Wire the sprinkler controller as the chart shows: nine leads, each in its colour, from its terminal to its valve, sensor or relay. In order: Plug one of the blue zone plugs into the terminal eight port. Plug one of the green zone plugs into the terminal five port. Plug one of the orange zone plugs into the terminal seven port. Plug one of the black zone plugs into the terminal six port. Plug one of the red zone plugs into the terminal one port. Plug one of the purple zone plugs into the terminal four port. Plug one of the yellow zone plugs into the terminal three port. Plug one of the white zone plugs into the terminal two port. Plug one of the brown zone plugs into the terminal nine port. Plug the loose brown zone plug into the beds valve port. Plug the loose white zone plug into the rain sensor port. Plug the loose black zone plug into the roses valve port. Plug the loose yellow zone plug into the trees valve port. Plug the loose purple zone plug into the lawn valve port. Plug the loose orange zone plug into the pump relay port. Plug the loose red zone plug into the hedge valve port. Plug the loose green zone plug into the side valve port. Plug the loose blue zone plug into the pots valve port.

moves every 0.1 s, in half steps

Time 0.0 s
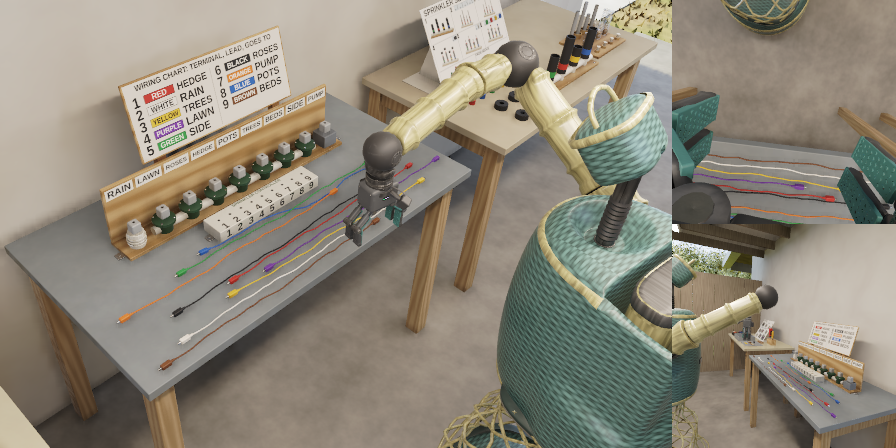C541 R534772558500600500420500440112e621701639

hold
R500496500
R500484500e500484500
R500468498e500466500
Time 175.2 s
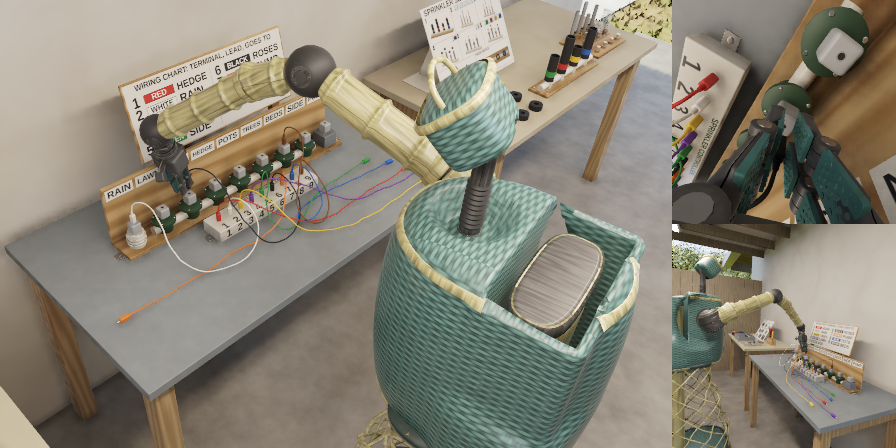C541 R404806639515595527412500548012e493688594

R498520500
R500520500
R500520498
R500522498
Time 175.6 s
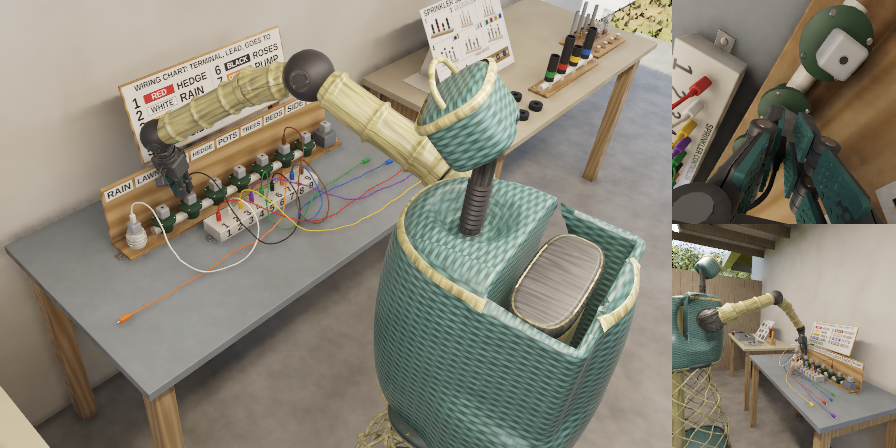C541 R404809640515595528412500548012e492691594

R500524498
R500524500
R500522500
hold
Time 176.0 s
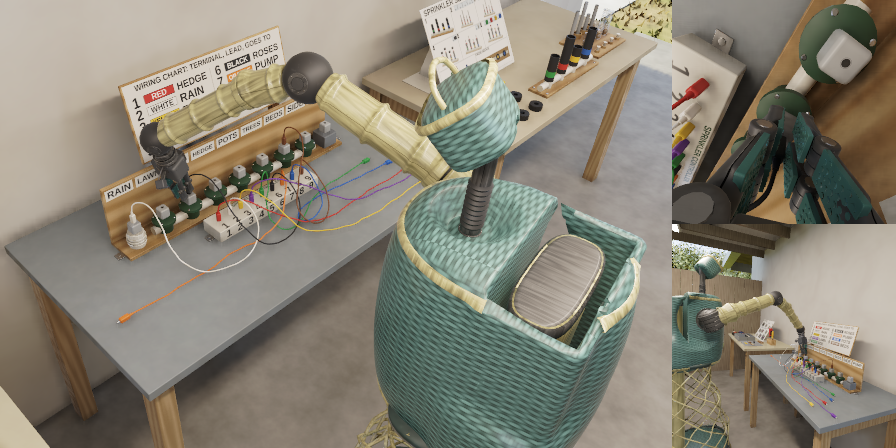C541 R404811640516595528413500548012e492692594

hold
R500512498
R500504498
R500500498
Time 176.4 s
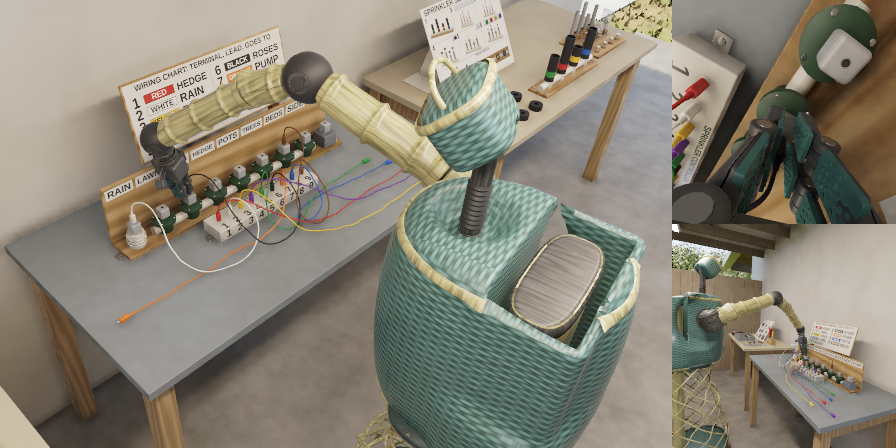C541 R404811640515595528412500548012e492692594

R500498498498500500510
hold
hold
hold
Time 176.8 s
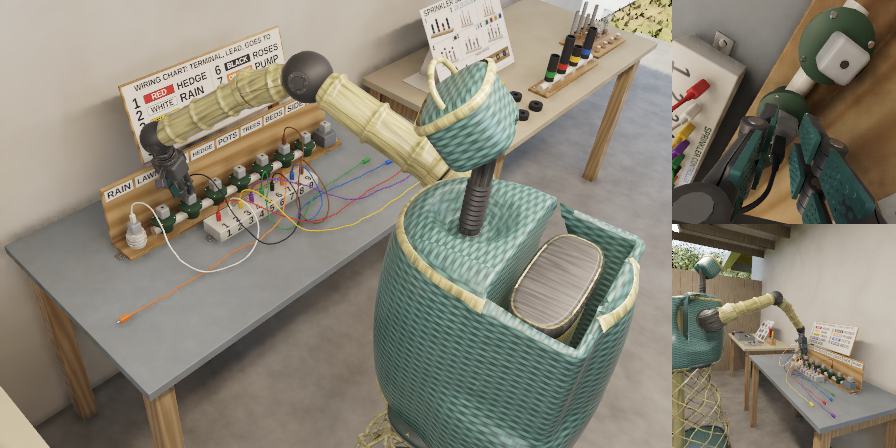C541 R404810639515595527412500548022e492692594

hold
hold
hold
R500488496
R497474492
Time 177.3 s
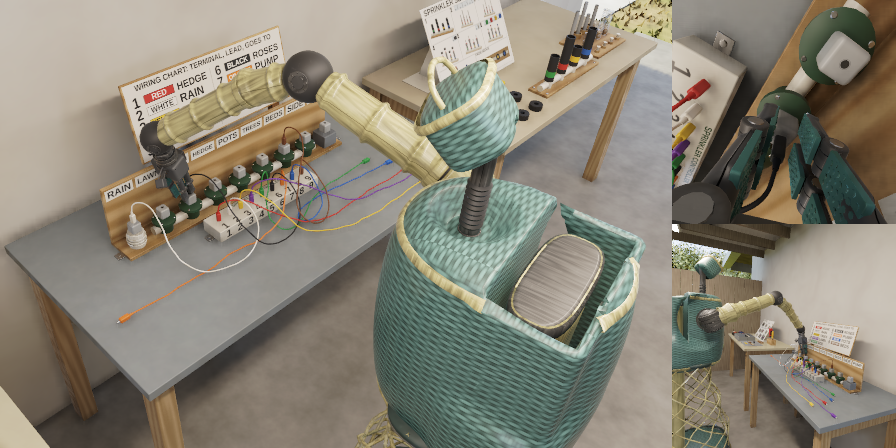C541 R404810639515595527412500548022e492691594

R492452485
R494434479498496500500e518460494
R506422479494488503500e537440508
R525422487490482505500e555428523
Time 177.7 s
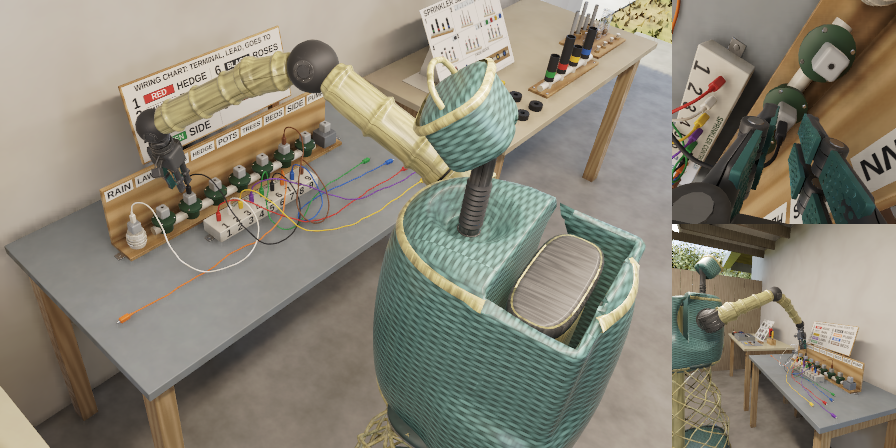C541 R403797636513596526411500545022e496682593

R552434501484472506500
R574452513480464506500
R589472523477460506500
R600486530474458505500
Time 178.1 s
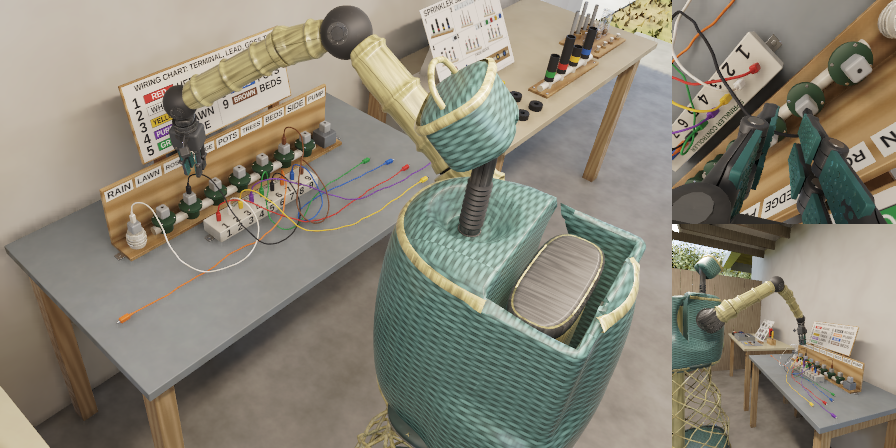C541 R417786637503599516402500522022e516667606

R604494532474458503500e621492608
R604500534474458499503e619510607
R604504534474456497503e612522597
R602506534476456496500e607530588
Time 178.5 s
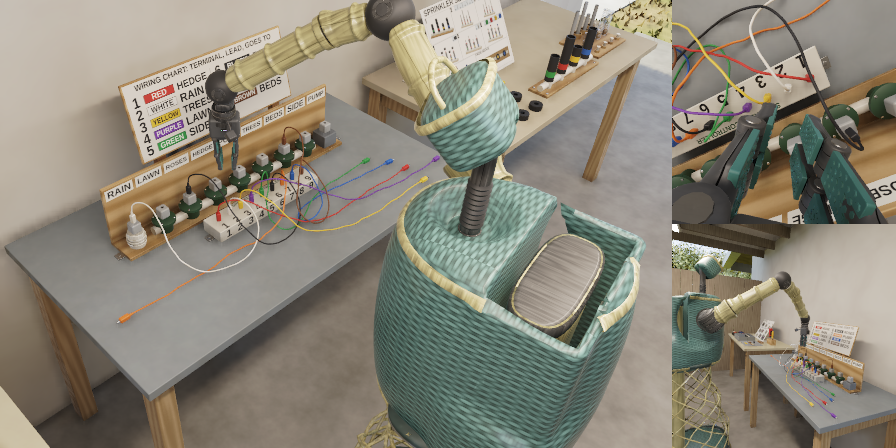C541 R439785644500600498401500490025e541667627

R604510534475458494500e600538578
R604510534475458492500e589540567
R604514536477458490500e578542559
R604514536477456488500e569542549
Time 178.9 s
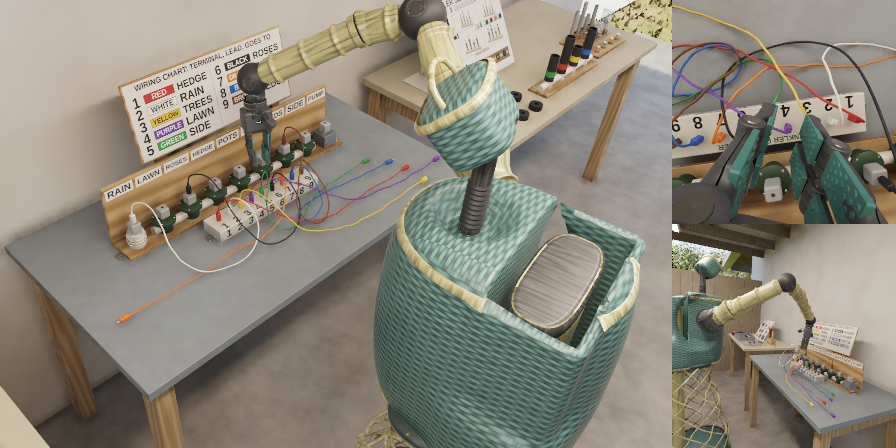C541 R458787651506599484407500463025e561674642

R604516534479456486500e558540540
R604516536480458484500e547536531
R604516536480458482500e539532526
R604518536482456480500e530528521
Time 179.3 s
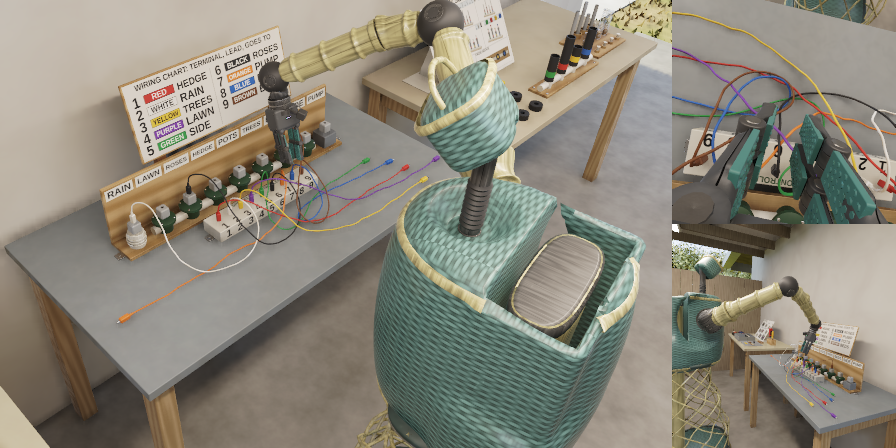C541 R483791659524593473426500433025e573682649

R604520536484456480500e526522516
R602520536486456477500e521518512
R602520536488456477500e517516510
R602522536490456477500e515512509
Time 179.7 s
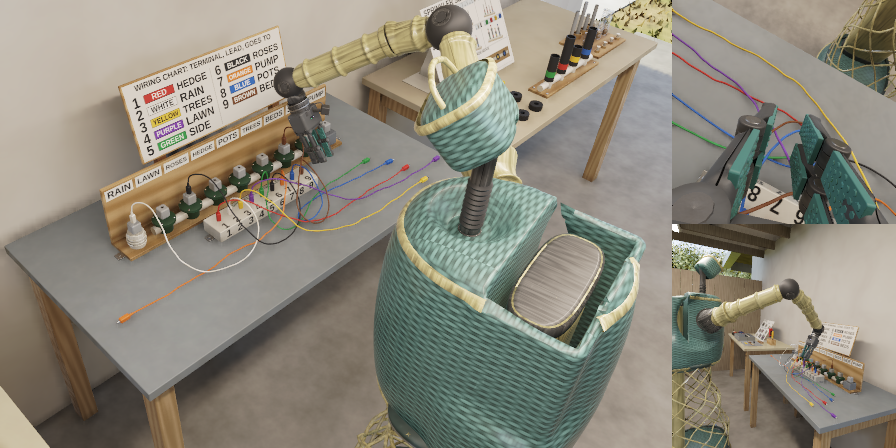C541 R505795667545585474451500413025e579686652

R604522538489456475500e515510507
R604522540491456475500e513506505
R602524538495456474500e512504503
R600524538497456474500e512502503
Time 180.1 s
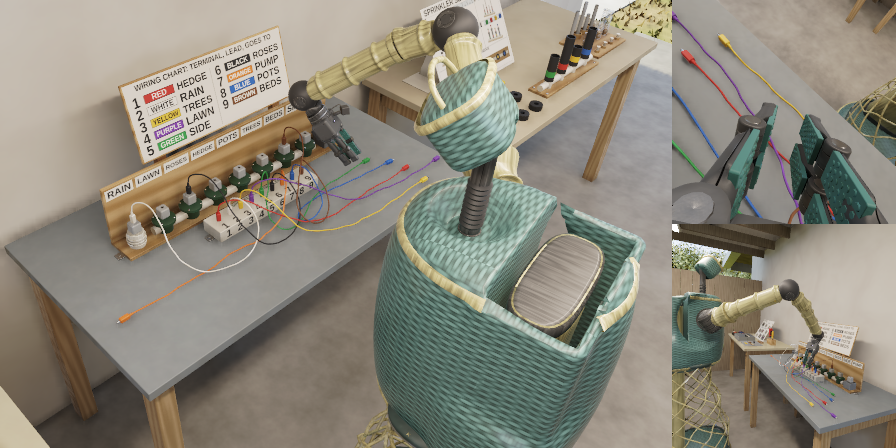C541 R524799674563576485477499403025e583687653

R600526538499456474500e512502503
R600528538501456474503e512498501
R600530538503456474500e512500501
R598530538503458474500e512500501
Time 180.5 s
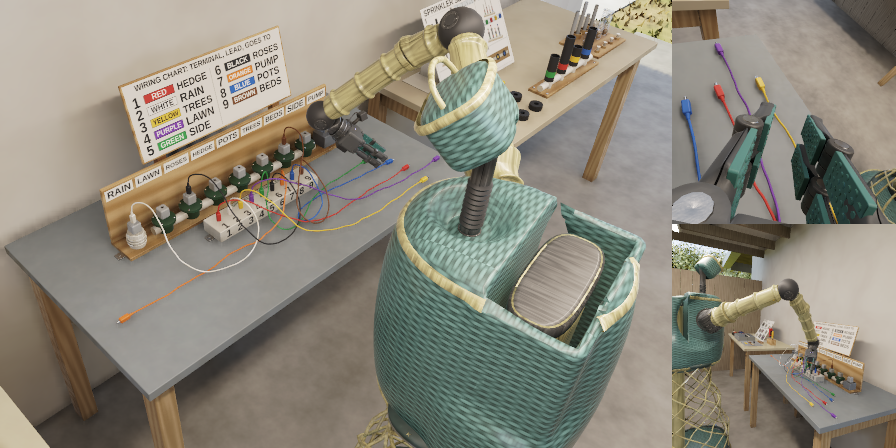C541 R548806683578562510513500401028e587687654

R596532537506456475500e510500501
R596536537508456475500e506500501
R594540537510456477500e500504502
R592544535512456477500e496510504
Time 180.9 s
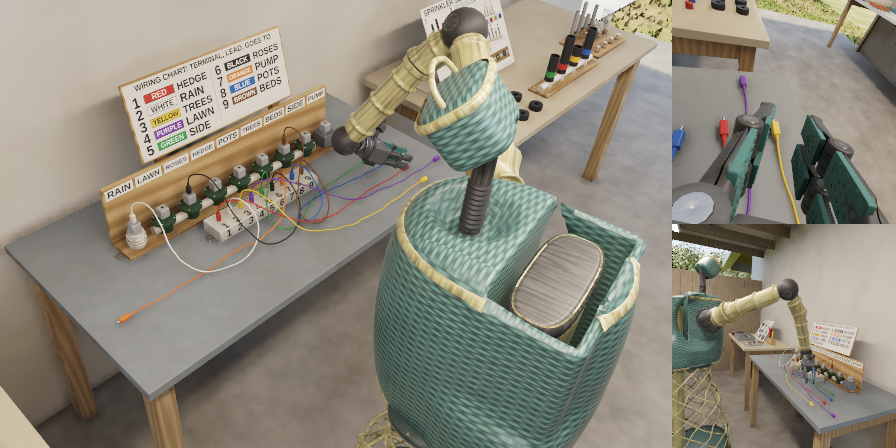C541 R569814692580547538543500410028e589688654

R582548532512460481500e491520507
R571550527512464483500e485528510
R552546519511472487500
R535540511507482491500
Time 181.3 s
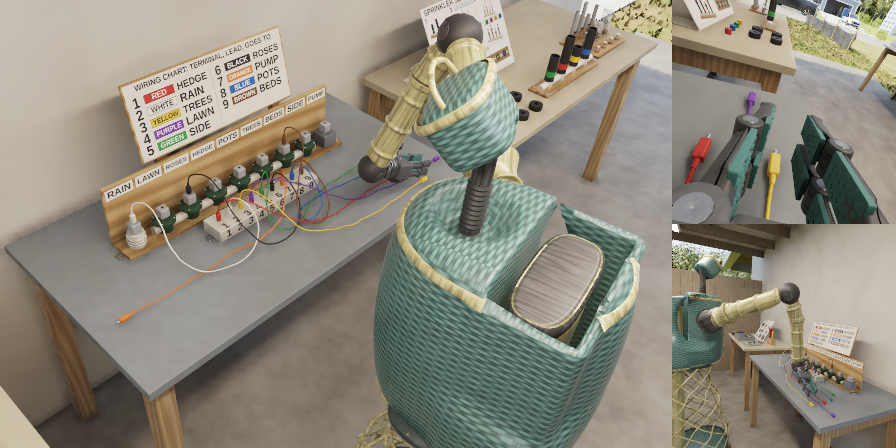C541 R584824697572533561564500424028e586693656

R517528506504490496500
R506518501
hold
hold
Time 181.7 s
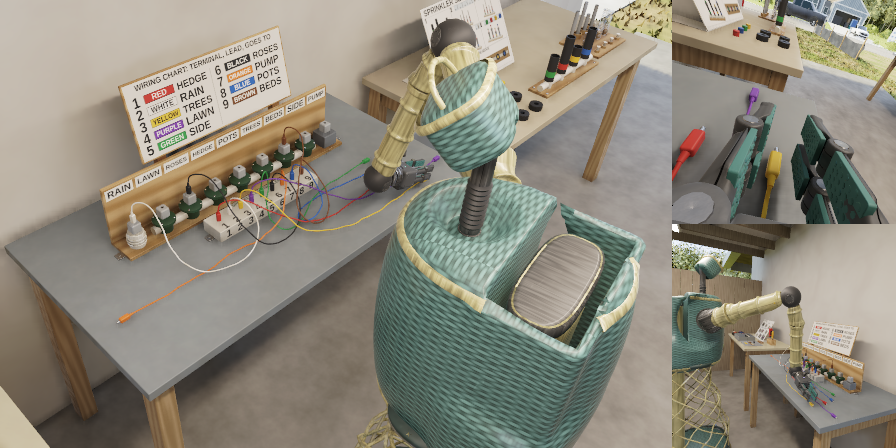C541 R586829698570530564568500426028e583697657

hold
hold
R500502498
R498506498e504508504
R498510496
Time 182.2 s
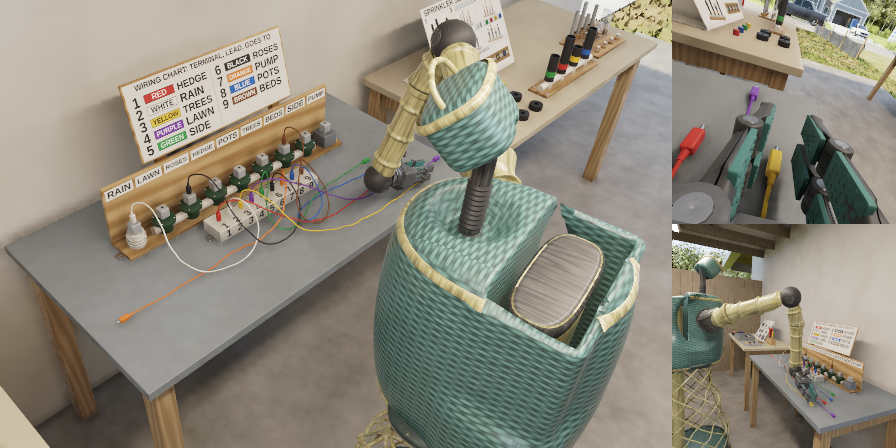C541 R586829698570531564568500426028e584697657

R500514496
R498516496
R498514496
R500510498
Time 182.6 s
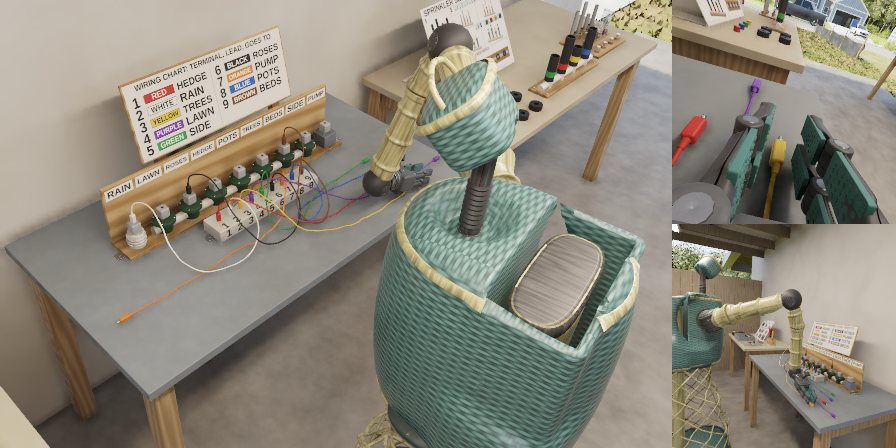C541 R586832698570531564568500426028e582700658

hold
R500502498
R500500498500500500472
hold
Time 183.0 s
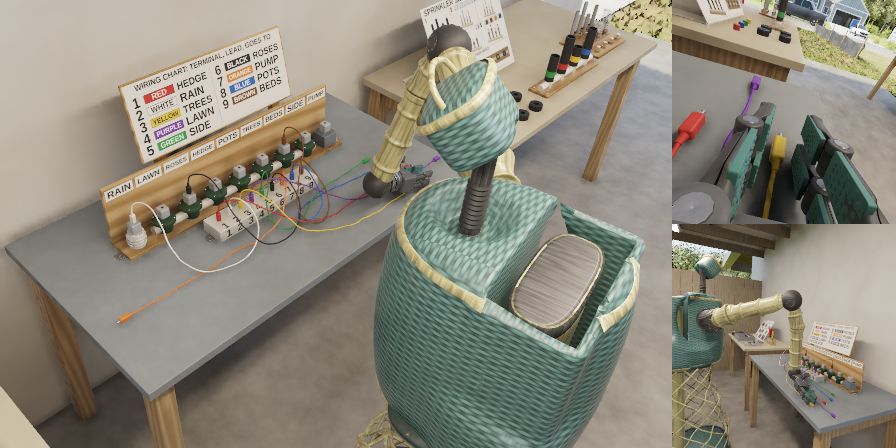C541 R586834698570531564568500426027e582701658

hold
hold
hold
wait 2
R498490498500500502500
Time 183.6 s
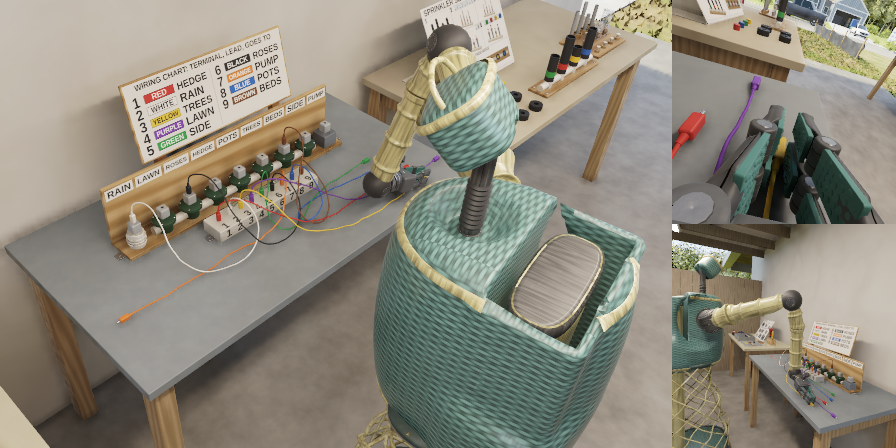C541 R586833698570531564568500426012e582701658

R496478498498500504500e522478496
R490456497493502507500e539454490
R483436494489502511500e546430479
R467418493484504518500e518396458
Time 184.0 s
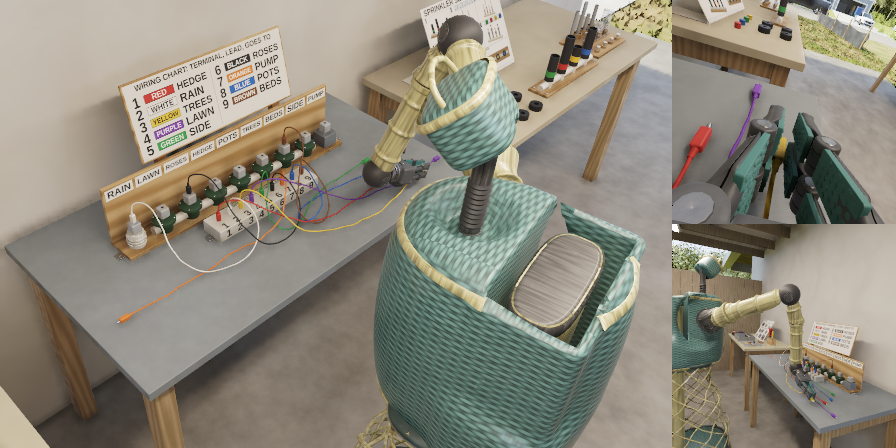C541 R584825697568538562567500426012e589692656

R455408492480504522500e490374439
R439406496478506524500e512386440
R431412495478506524500e550420455
R424422500479506526500e561446468
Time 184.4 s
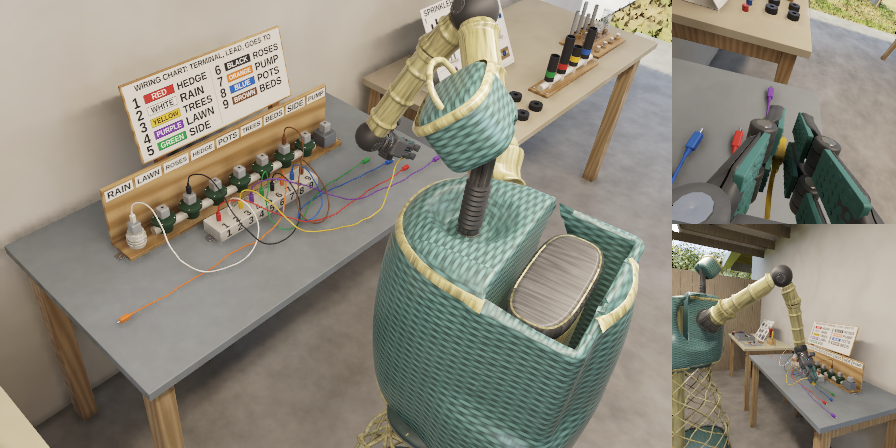C541 R571806696562558553565500424012e593669644

R416432502479506526500e556466478
R406438503479504526500e545482487
R400444502479504526500e534496497
R396450504479504528500e522506504
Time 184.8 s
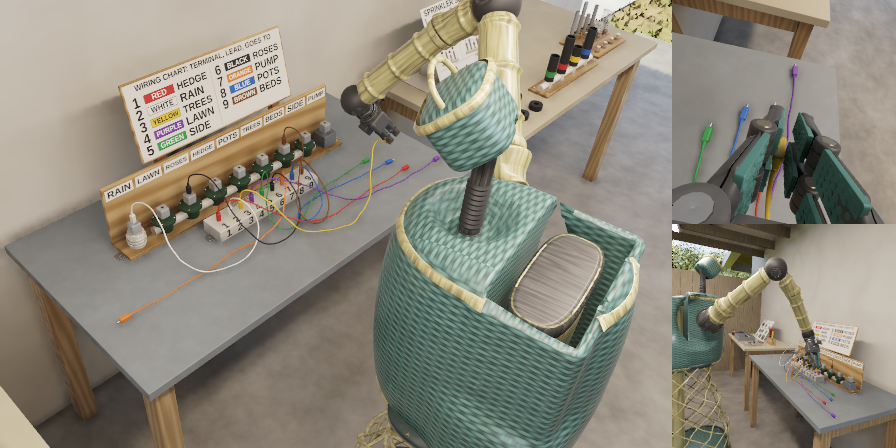C541 R552793697550576540562500422012e603664641

R394460507479504528500e513514509
R392466507479504528500e503522514
R390470505479504528500e494526519
R388472505479504528500e486530521
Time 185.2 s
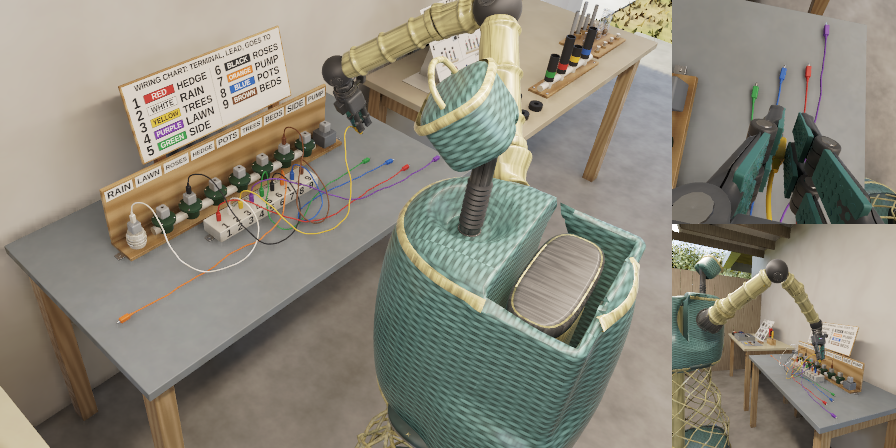C541 R530785698534590526560500420012e603668644

R386478505479504528500e478534522
R386486505479504530500e472538523
R386490505481504530500e468540523
R386494505481504530500e464542524
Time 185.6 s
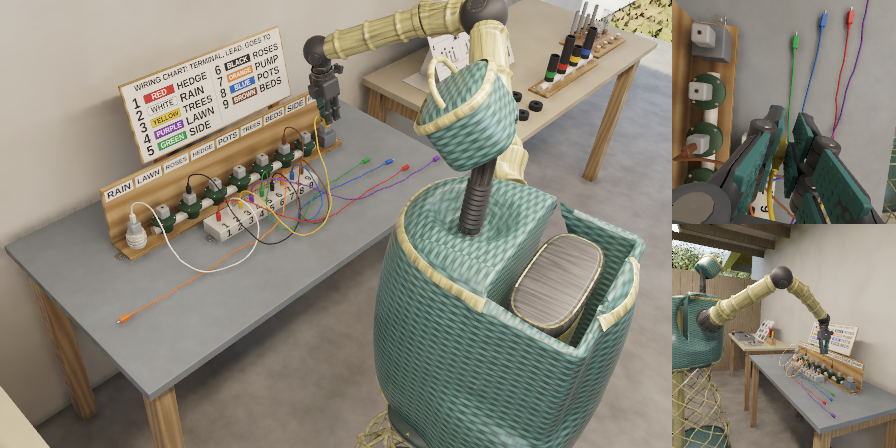C541 R505781699516598511557500418012e596675648

R384500506481504530500e460546522
R386508505481504532500e456552524
R388518505481506532500e456554522
R392528503481506530500e456560522
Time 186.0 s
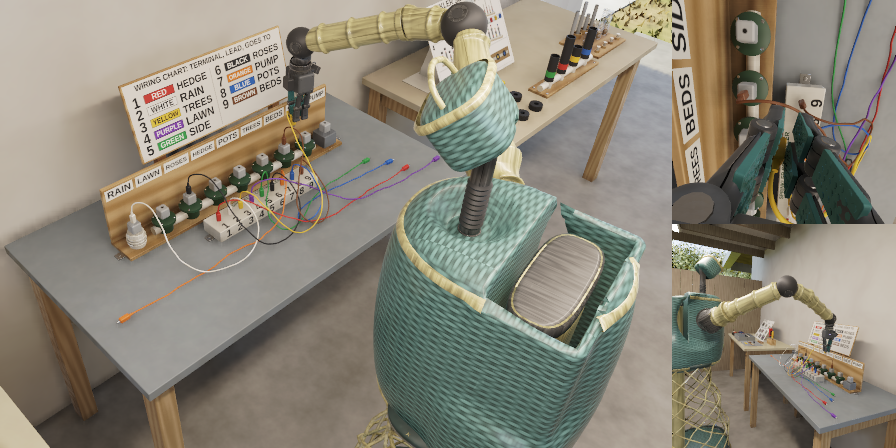C541 R484781701497600498555500416012e586685652

R398540502483504530500
R418554500486504525500
R440562498488504521500
R464560498493502515500
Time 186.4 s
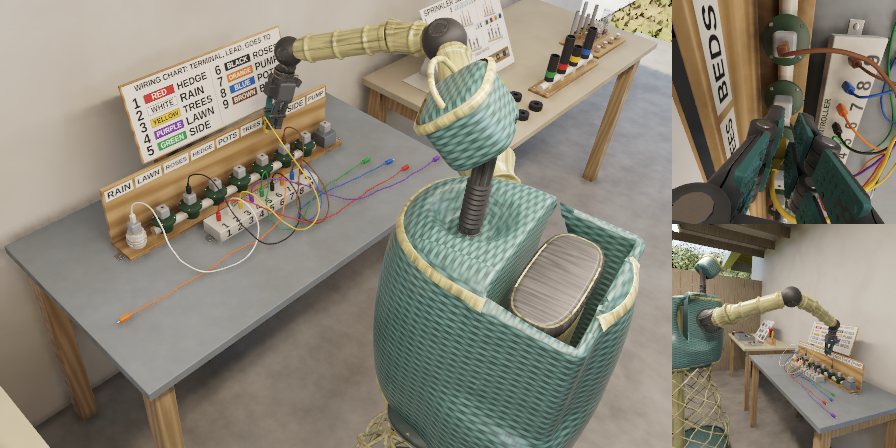C541 R463792701477596486552500415012e577697656

R482554500497502508500
R494540499
R498526498
R500512498
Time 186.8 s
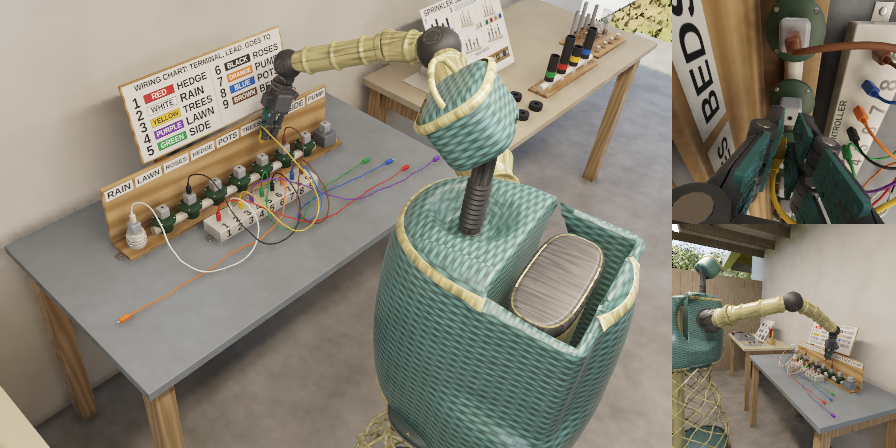C541 R461800701474595484551500414012e575703658

hold
hold
hold
R500502496
R501506494
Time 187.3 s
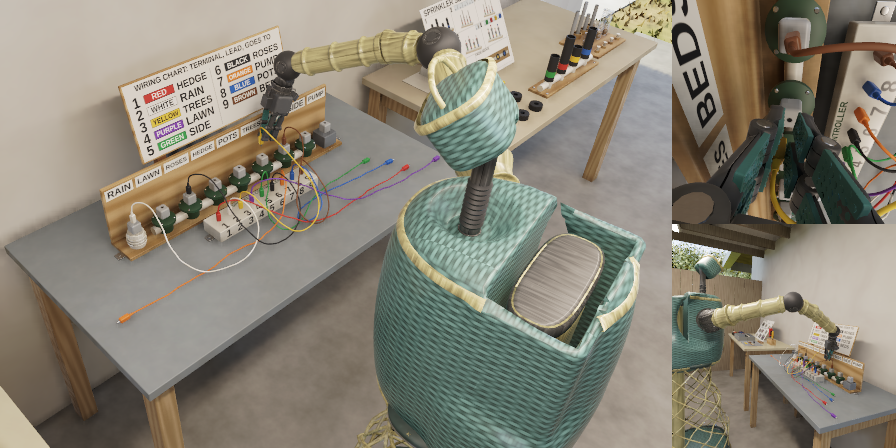C541 R461801701474595485551500414012e575703658

R503514492
R503518492
R503522492
R501522494
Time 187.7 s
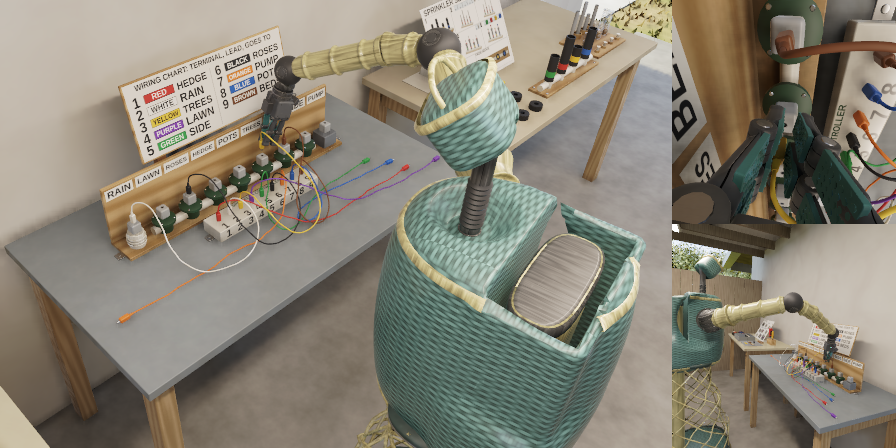C541 R462805700474595485551500414012e575704658

R502522496e503518506
R500520496e502516504
R500518498
R500518498
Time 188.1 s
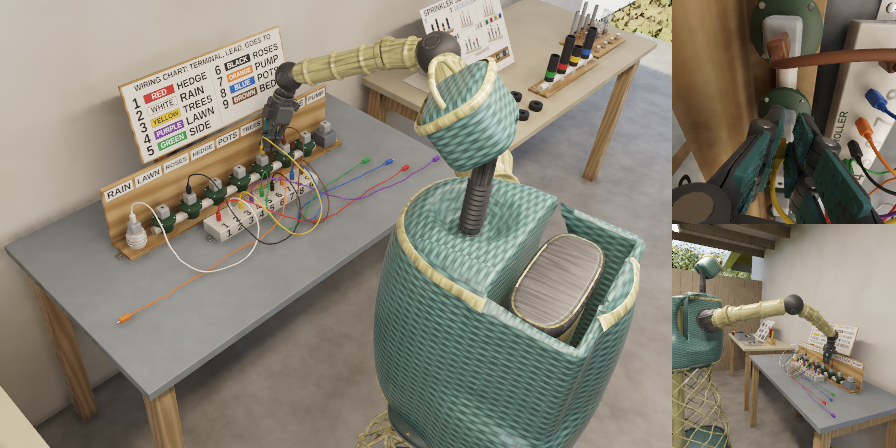C541 R462809699473595485551500414012e575706659

R500520498
R500522498
R500524498
R500524498
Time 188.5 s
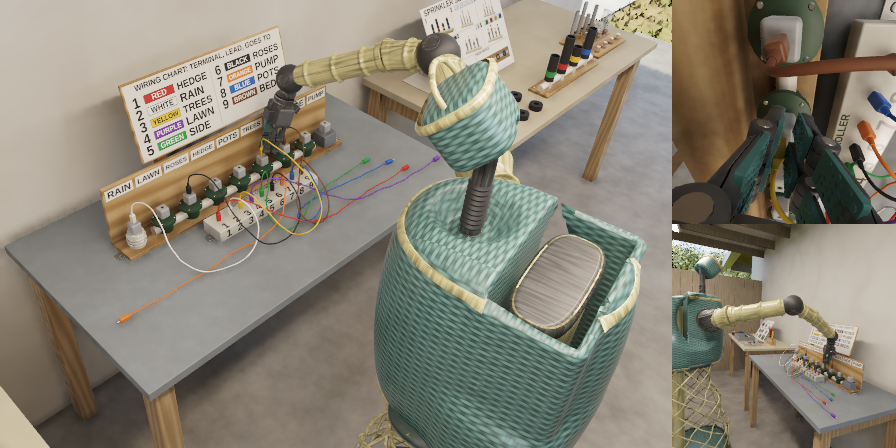C541 R462811699472595484551501414012e575708659

hold
hold
R500510498
R500504498
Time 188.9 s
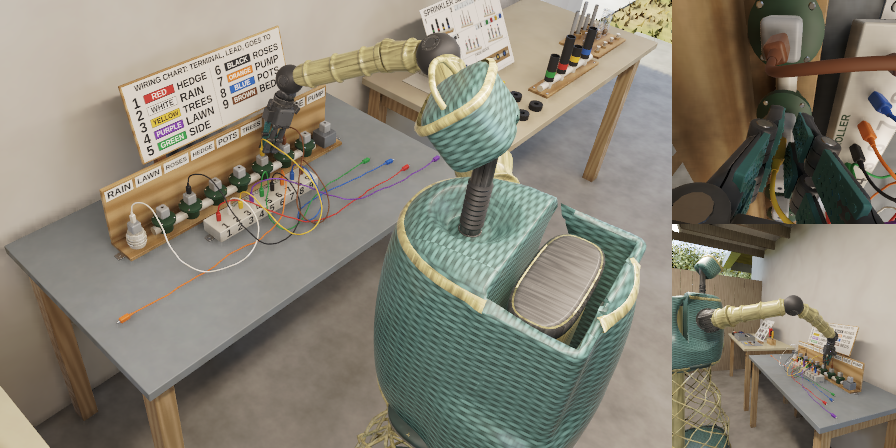C541 R462811699473595484551501414012e575708659

R500502498
R500498498500498498510
hold
hold
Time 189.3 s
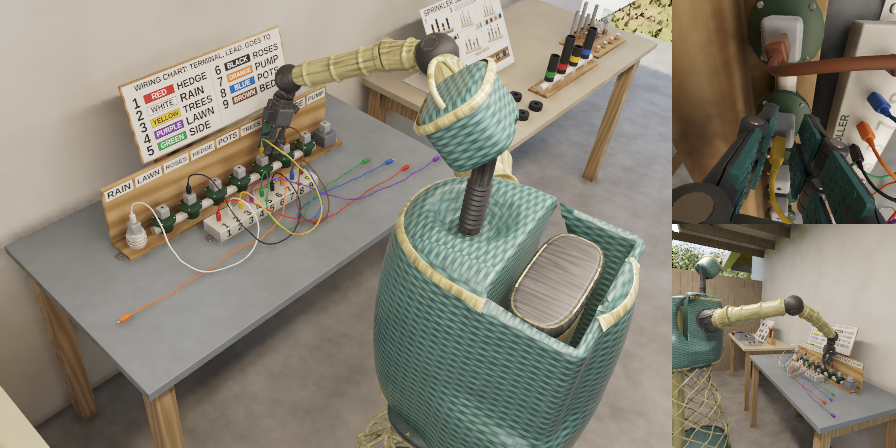C541 R462811699474595484552500414022e575707659

hold
hold
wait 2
R504488502
R508474503
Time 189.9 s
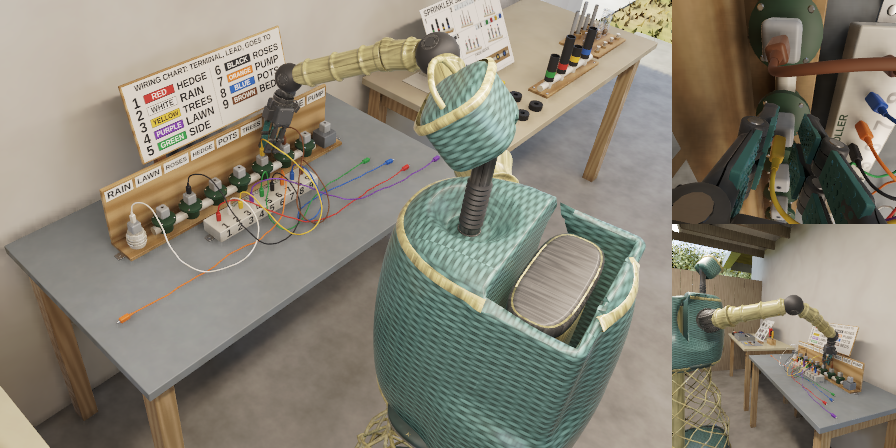C541 R462810700474595484552500415022e575707659

R517452508
R525434514502500498500
R540422518505500493500
R554422519509498487500e537454490
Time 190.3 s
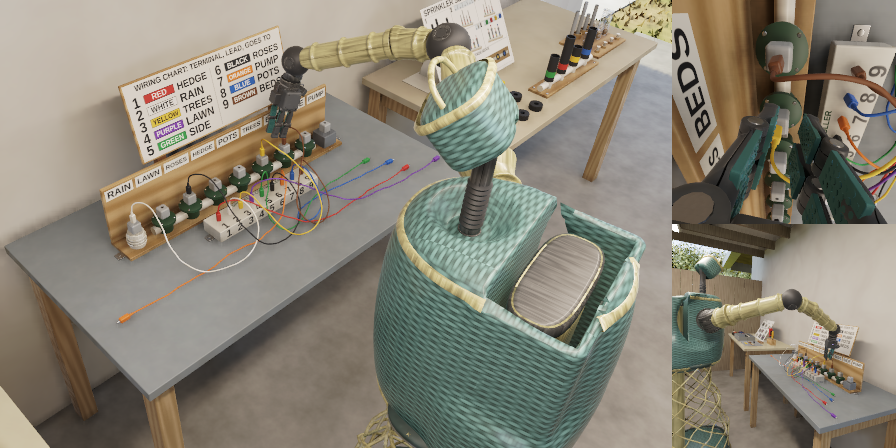C541 R468798702476596486552501414022e581700658

R570434519512496481500
R585450522514496475503
R595468523517494472500
R601484522519494470500
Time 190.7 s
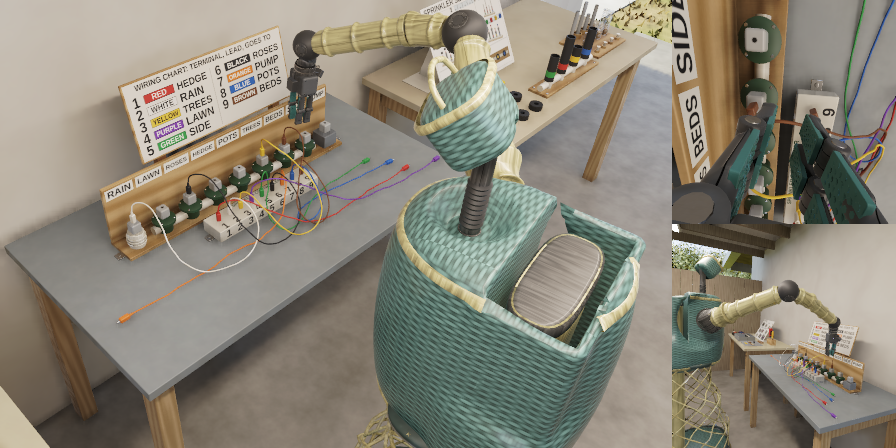C541 R485787707491600495555501416025e589689655

R606496520519494470500e533464487
R606502520519494470500e535472488
R608508519519494470500
R606512520519496470500
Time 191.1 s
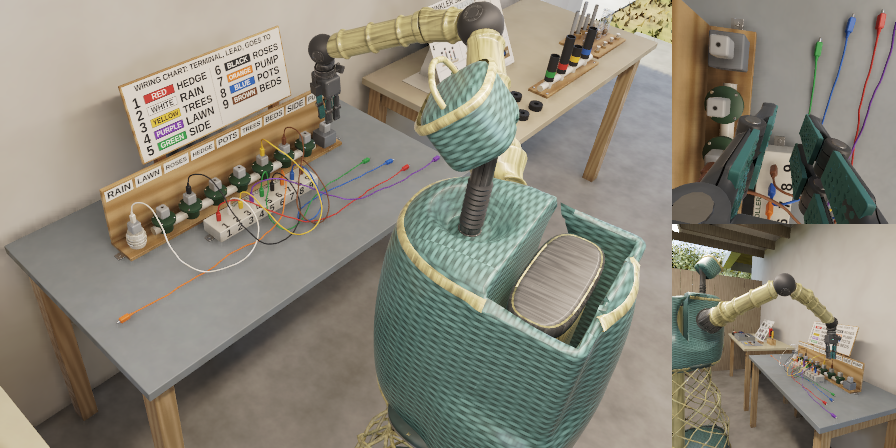C541 R508787712511599509559501419025e598683652

R606516520519496470500
R604518518521494470500e521476488
R604520518521494472500
R604524518521494472500
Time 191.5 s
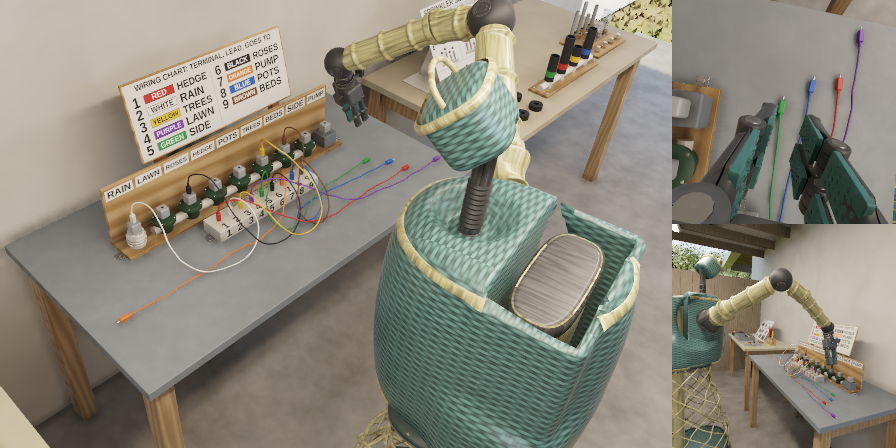C541 R533792716532591526562501422025e603678650

R604526518521494472500e505482489
R602528516523494472500e501486492
R602532516523496472500e495490494
R602534516521496474500e488494497
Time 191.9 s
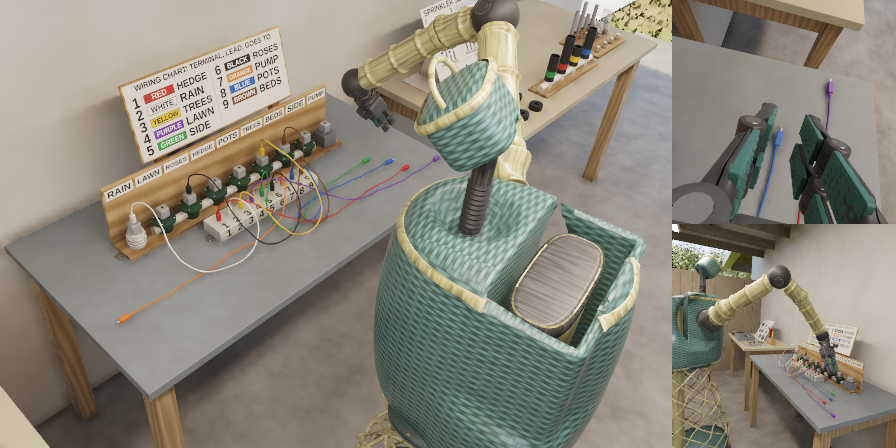C541 R555798720547578541565501424025e604675648

R600538516521494474500e484498500
R598538516523494474503e476506504
R596542515523494474500e471514509
R594546515523494474500e467524513
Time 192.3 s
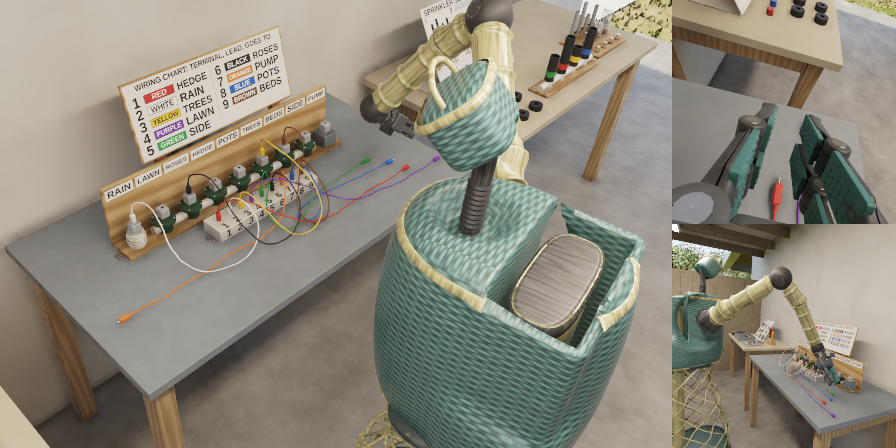C541 R576807724558560555569500427025e601675648

R592552515523494474500e464538520
R588556513524494476500e460548524
R578560512522496478500e461560528
R567560509520496480500e465568530
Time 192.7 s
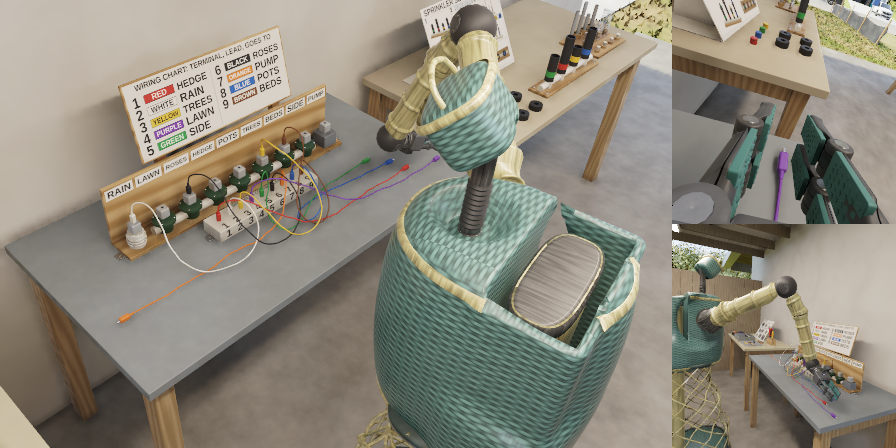C541 R594819727565540565571500430028e594685653

R549556505517496484500e470564525
R530548503511496491500e478554520
R514532501506498495500
R504516498
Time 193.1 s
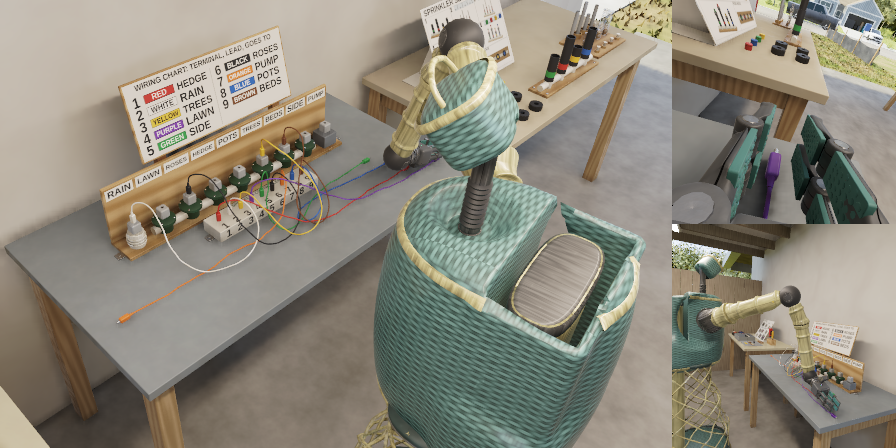C541 R600828728566531569572500431028e589696657

R500506496
hold
hold
R500502498
R500506498
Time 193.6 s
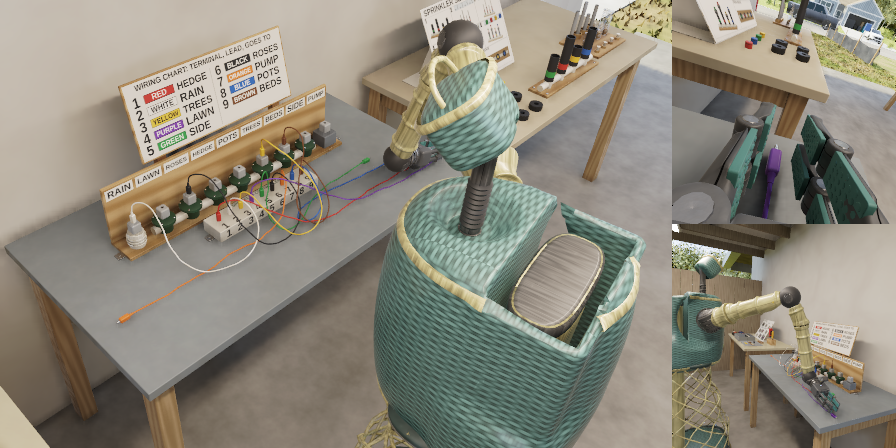C541 R600829728566531569572500431028e588697658

R498510498
R498514498
R500516496
R500514498e502514504
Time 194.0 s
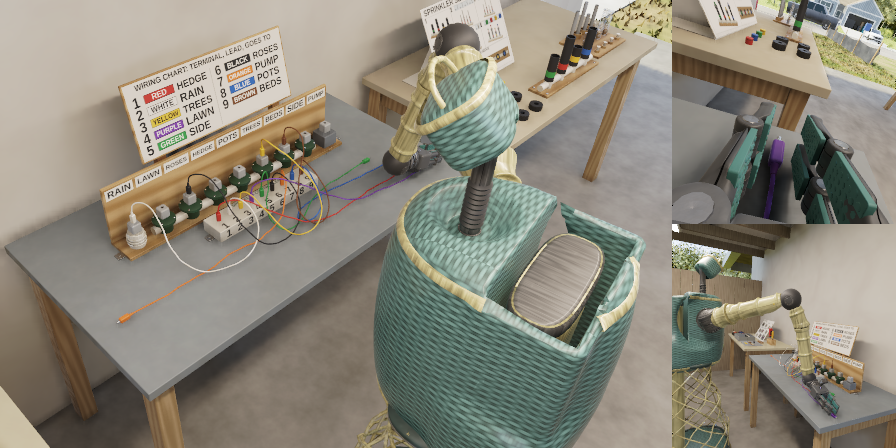C541 R600832728566531569572500431028e587700659

R500510498
R500506498
hold
hold
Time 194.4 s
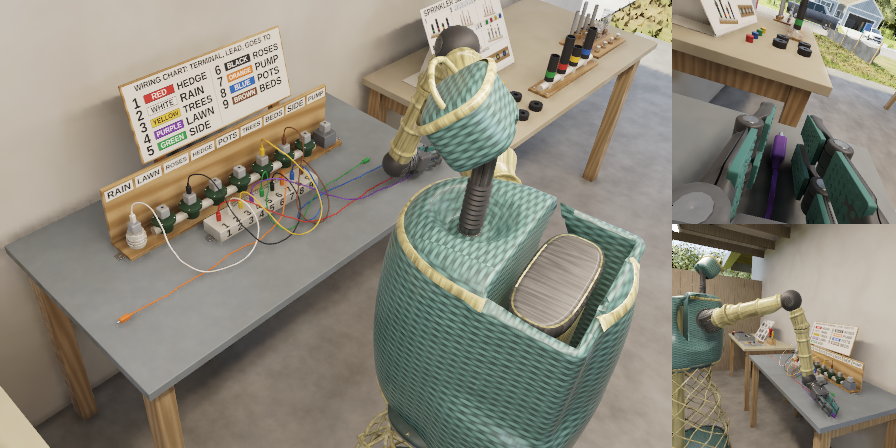C541 R600834728566531569572500431028e587702659

R500498498500500500472
hold
hold
hold
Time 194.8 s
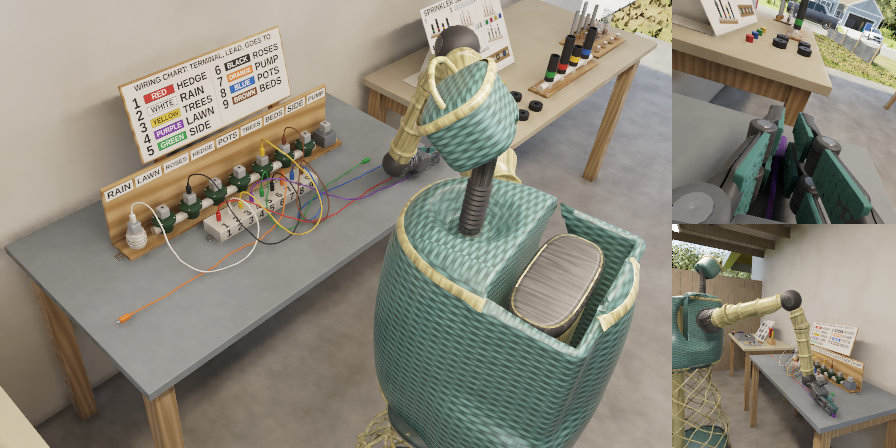C541 R600834728566531569572500431012e587702659

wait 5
R498498498
hold
hold
hold
R498490498
R495478494498504502500
R485460487496510504500e513466491
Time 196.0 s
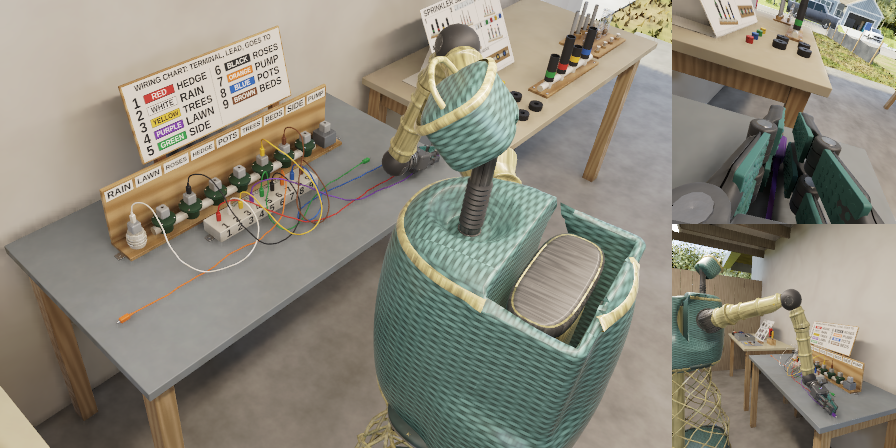C541 R599833728566531569572500431012e587700658

R474444480495518507500e517454486
R461434470491526509500e516444480
R450428463489532511500e516446478
R440428460489534513500e514452480
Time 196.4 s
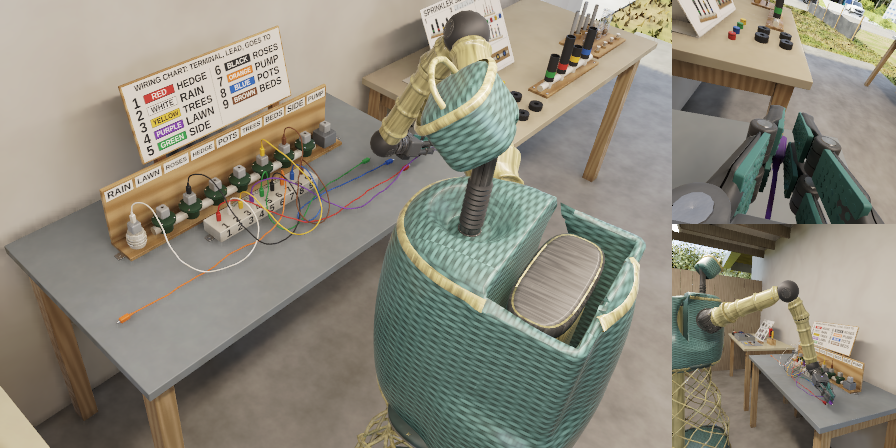C541 R591819722574540554559500419012e591689655

R432432459489536515500e509464485
R423440455492536517500e501472488
R419448454492536517500e495480490
R417452454494536517500e491488493
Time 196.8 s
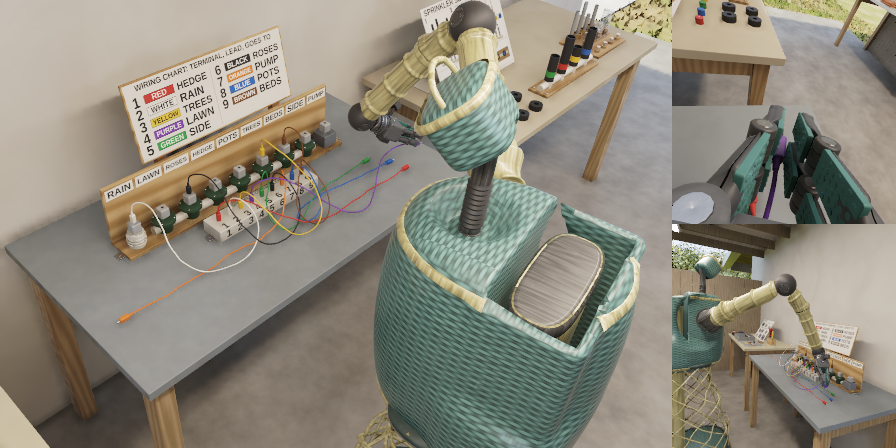C541 R576806713579553532537500407012e592682652

R415456454494536517500e487492495
R411460453496536519500e485494495
R409462453496536519500e482496498
R409466453498536518500e482498498
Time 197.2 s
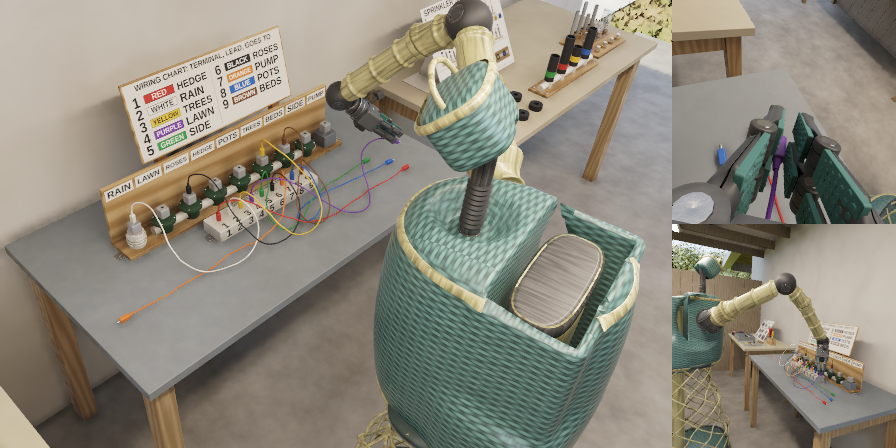C541 R557798703576564510512501401012e589680651

R409468453498536520500e482498498
R409472451500536520500e480498496
R407474451502536520500e478498496
R405476453502536518500e478498496
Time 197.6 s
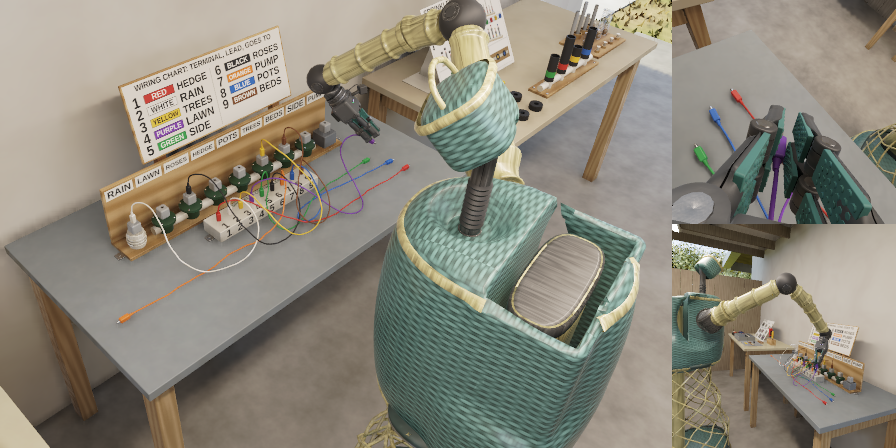C541 R537791693567574491486501401012e585679650

R405476453502536520500e478498496
R405478453504536520500e480496496
R405478453506536520500e479494494
R403480451508536517500e477492492
